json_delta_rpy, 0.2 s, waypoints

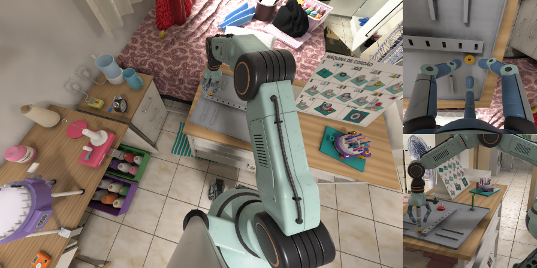R 560 310 66, -1 0 -100, 53 85 0, 37, tips 0 -27 146, 23 14 146, -23 13 146. Base. Camera 27 225 704, 35 10 -93, 26 -96 0

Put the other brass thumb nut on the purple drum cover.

{"arm": {"position": {"x": 0.1, "y": -0.8, "z": -6.3}, "rotation": {"roll": 0.2, "pitch": -0.2, "yaw": -0.1}, "thumb": {"thumb_x": 0.0, "thumb_y": -0.1, "thumb_z": 0.0}, "index": {"index_x": 0.0, "index_y": 0.1, "index_z": -0.1}, "middle": {"middle_x": -0.1, "middle_y": 0.0, "middle_z": 0.0}}}
